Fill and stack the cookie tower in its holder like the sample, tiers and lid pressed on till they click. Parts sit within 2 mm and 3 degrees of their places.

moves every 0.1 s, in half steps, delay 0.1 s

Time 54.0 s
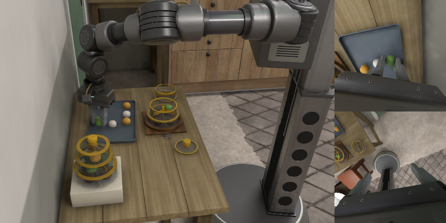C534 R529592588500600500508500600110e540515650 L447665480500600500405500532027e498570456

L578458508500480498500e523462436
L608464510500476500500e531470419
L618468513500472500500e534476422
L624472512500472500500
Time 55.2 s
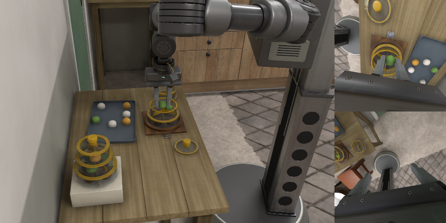C534 R529592588500600500508500600110e540515650 L501651486500600500401500485027e510557431

hold
hold
hold
hold
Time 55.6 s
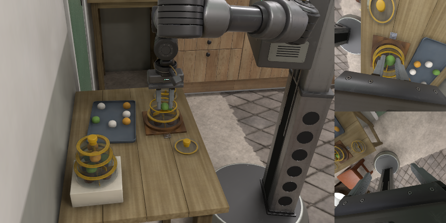C534 R529592588500600500508500600110e540515650 L502652486500600500401500484027e510558431

hold
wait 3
L500506500
L498514500500498500500
L500526500
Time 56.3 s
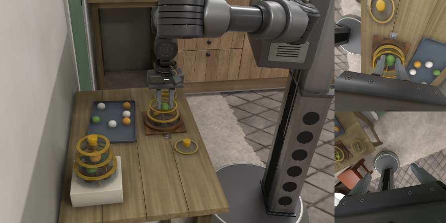C534 R529592588500600500508500600110e540515650 L502653486500600500401500484027e510558431

L500532500
L500530500
L500524500
L500514500
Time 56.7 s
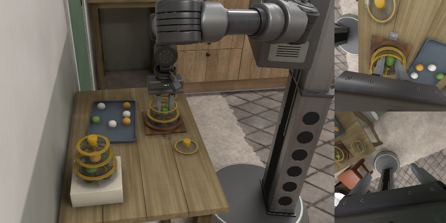C534 R529592588500600500508500600110e540515650 L502658486500600500401500483027e509562432

L500508500500500500503
hold
hold
L500500500
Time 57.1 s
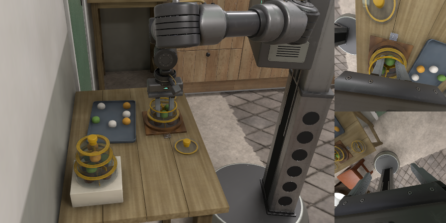C534 R529592588500600500508500600110e540515650 L502660486500600500401500483030e508564432

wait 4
L500490500
L500478500
L502470500
L502466500
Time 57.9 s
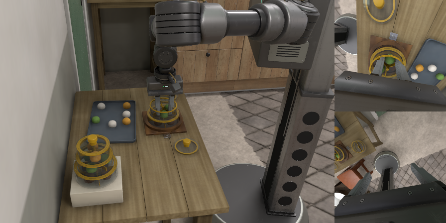C534 R529592588500600500508500600110e540515650 L502658486500600500401500483030e509563432

L500456500
L496448501500498500504
L481454502500484500500
L462472504500466500500e500476508
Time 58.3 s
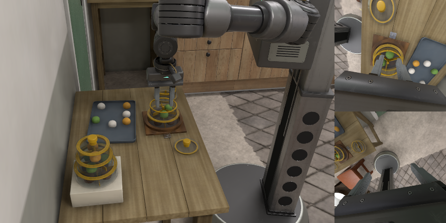C534 R529592588500600500508500600110e540515650 L501649486500600500402500482034e510557431

L427498504500448500500e489496520
L400518506500438498500e480510532
L379530507500426498500e472528543
L377532509500418500500
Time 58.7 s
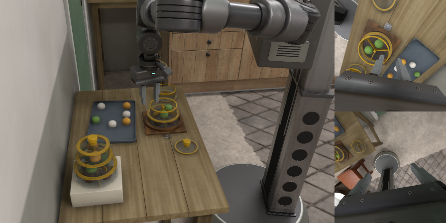C534 R529592588500600500508500600110e540515650 L487649487501600500414501450034e509556434

L375532508500412502500
L377532507500412502500
L377532507500416502500
L379534507500422502500
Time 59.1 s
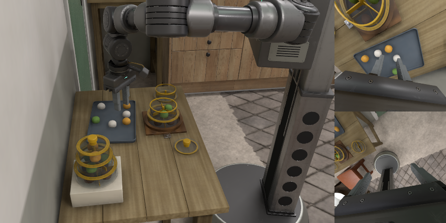C534 R529592588500600500508500600110e540515650 L463655488501600500455501411034e502563445

L394534506500434502500
L414532507500446502500
L446524504500464502500
L473516502500478502500
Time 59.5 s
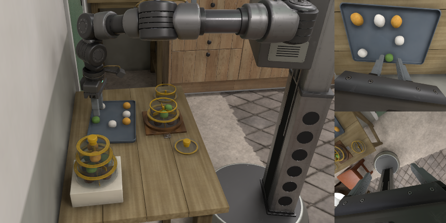C534 R528592588500600500508500600110e540515650 L444661490501600501495501400034e497572463

L490510498
L498506500500496500500
L500502500
hold
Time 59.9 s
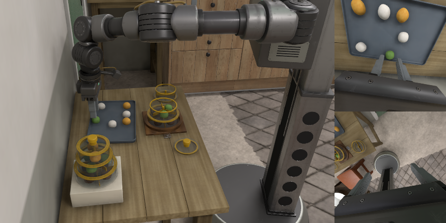C534 R529592588500600500508500600110e540515650 L442663490500600501502501400034e496575468

hold
hold
hold
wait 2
L500510500
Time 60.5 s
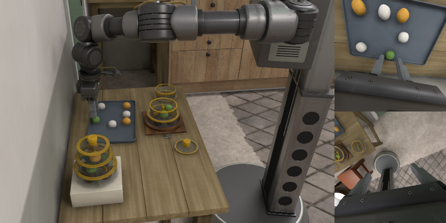C534 R529592588500600500508500600110e540515650 L442663490500600501502501400034e496575468

L502520502
L502530502
L500532500500500502497
L500528498498500502496
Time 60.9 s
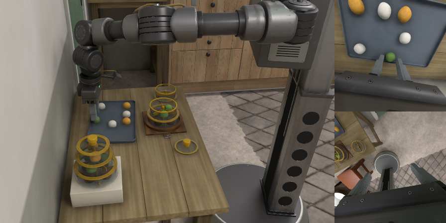C534 R529592588500600500508500600110e540515650 L442667490500600501502501400034e496577469

L500520498
L500508500500500500497
hold
L500500500500500500497
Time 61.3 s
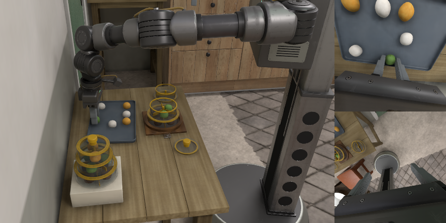C534 R529592588500600500508500600110e540515650 L442670490500600500502500400027e496580470

hold
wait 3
L502484500e499482494
L508466502500502500500e502468482
L536444504500510500500e505446444
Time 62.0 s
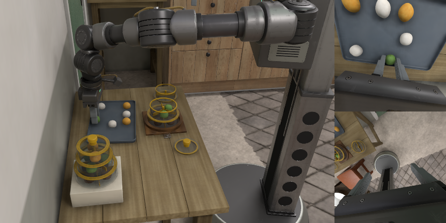C534 R529592588500600500508500600110e540515650 L442669490500600500502500400027e496579470

L572436506500520498500
L601436509502524500500e523434399
L617448508502522500500e526440412
L623458510500520498500e528448424
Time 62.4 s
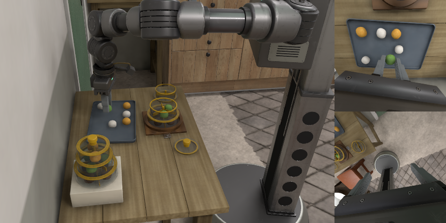C534 R529592588500600500508500600110e540515650 L456657491499600500490500401027e498569456

L624464512500520498500e526460438
L624470512500520498500e522460456
L622476512500520498500e520462468
L611490509498522498500e513474480
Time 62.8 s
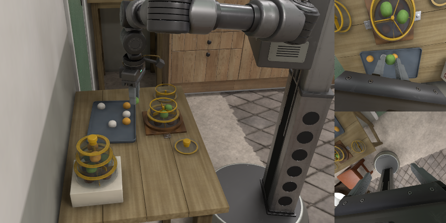C534 R529592588500600500508500600110e540515650 L479651493499600500477500403027e504560443

L591504506500522498500
L556512505500516498500
L526514504
L506512501
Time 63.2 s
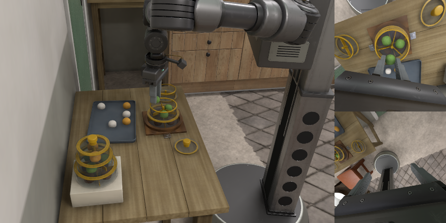C534 R529592588500600500508500600110e540515650 L494651494499600500465500406027e506557440

hold
hold
hold
hold
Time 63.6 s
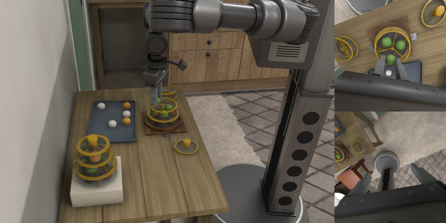C534 R529592588500600500508500600110e540515650 L495652495500600500465500406027e505558440

hold
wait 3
L500506500
L500514500500502500500
L500526500
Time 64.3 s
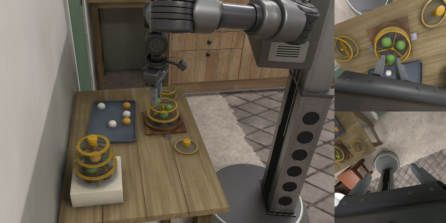C534 R529592588500600500508500600110e540515650 L495653495500600500465500406027e505558440

L502532500
L502532500
L500524500
L500516500
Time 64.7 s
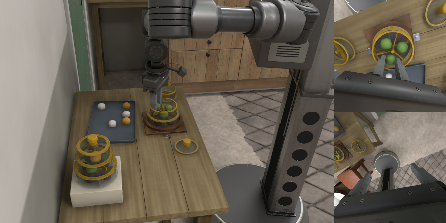C534 R529592588500600500508500600110e540515650 L495659495500600500464500407027e504563441

L500508500500500500503
hold
hold
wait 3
L500488500
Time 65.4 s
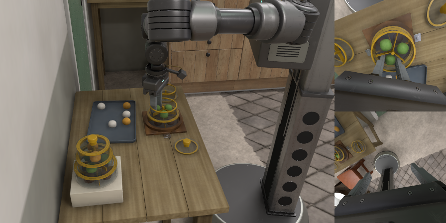C534 R529592588500600500508500600110e540515650 L495660495500600500464500407030e504564441

L500478500
L500468500
L500466500
L502460500e506466499
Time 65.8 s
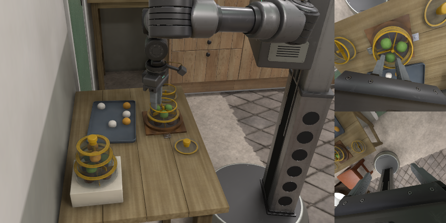C534 R529592588500600500508500600110e540515650 L495656495500600500464500407030e504562440

L502458500500504500503
L504466501500532500500
L506478501500562500500
L512490503500584500500
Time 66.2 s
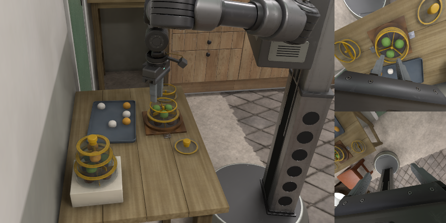C534 R529592588500600500508500600110e540515650 L495649495500600500453500412033e506556440

L514494503500590500500e501486504
L518498504500592500500e501486506
L520500503500592500500
L524502503500594500500
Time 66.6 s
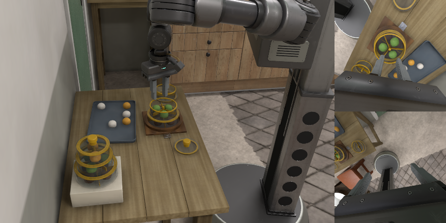C534 R529592588500600500508500600110e540515650 L498648495500600500412500453033e506553440

L524502503500594500500
L524504503500596500500
L522506503500594500500e498496508
L519508504500594500500
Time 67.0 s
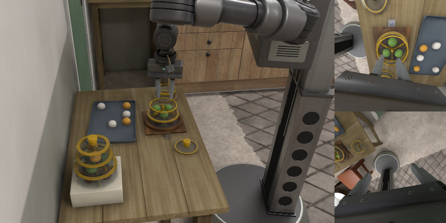C534 R529592588500600500508500600110e540515650 L502649496500600500401500514033e506553441

L518508504500594500500
L514510503500588500500
L508510500500574500500
L504508499500546500500
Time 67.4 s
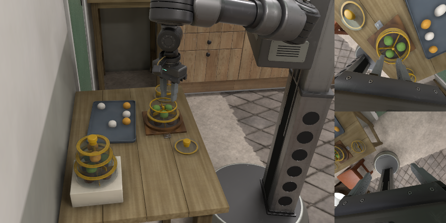C534 R529592588500600500508500600110e540515650 L505650497500600500426500568033e505553442

L502504500500520500497
hold
hold
hold
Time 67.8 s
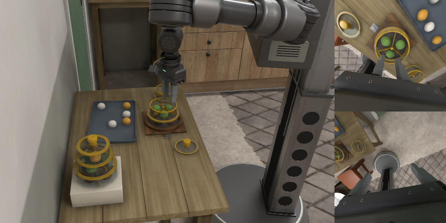C534 R529592588500600500508500600110e540515650 L506651497500600500437500577030e505554442

hold
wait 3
L500508498
L500518498
L500526498e495514505
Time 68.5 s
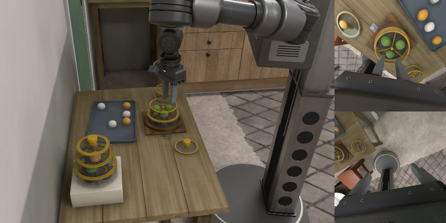C534 R529592588500600500508500600110e540515650 L506652496500600500437500577030e505555442

L500530498
L500528500
L500526500
L500520500
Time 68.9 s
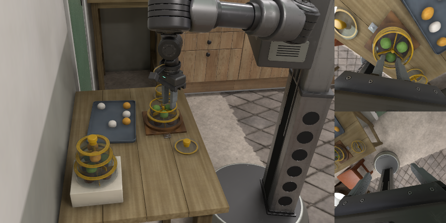C534 R529592588500600500508500600110e540515650 L506657496500600500437500577030e504558443

L500516498
L500508500
hold
L500500500
